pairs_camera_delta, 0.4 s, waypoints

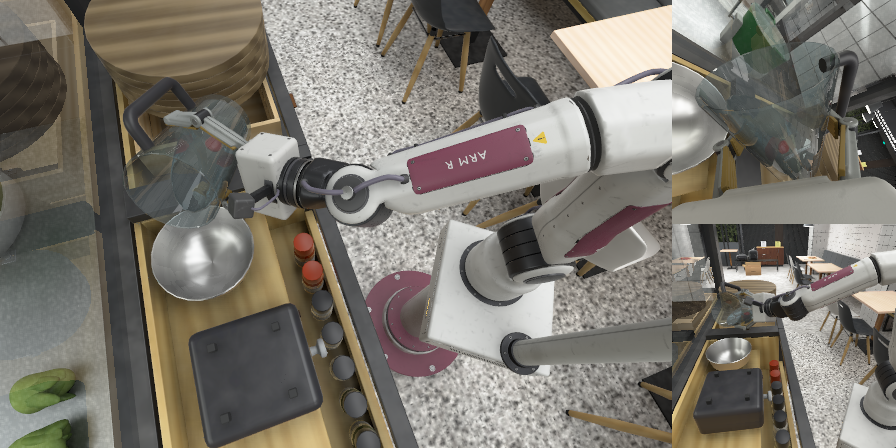R -217 -100 523, -89 -25 38, -8 -74 -67, 111. Camera 1691, 5 -39 -92

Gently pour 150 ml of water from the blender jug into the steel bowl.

position x=+0 y=+2 z=+3 rotation rx=+4.0 ry=+0.4 rz=+0.0 grip=-8
